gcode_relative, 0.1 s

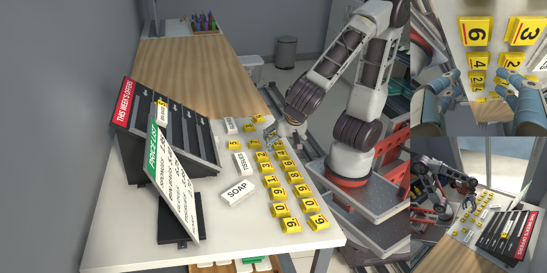R 626 -52 50, -17 -44 -88, 93 -36 0, 65, tips 18 -40 147, 18 41 147, -18 40 146, -18 -40 147. Base. Camera 1222 576 629, -38 -75 -55, -88 47 -4

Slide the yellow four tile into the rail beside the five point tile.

G91 G1 X0.7 Y0.4 Z-7.1 A0.0 B0.0 C0.0 S60.5
M100 (thumb) 0.0 4.5 0.0
M100 (index) 0.0 -3.4 0.0
M100 (middle) 0.0 -3.6 -0.1
M100 (ring) 0.0 2.9 -0.1
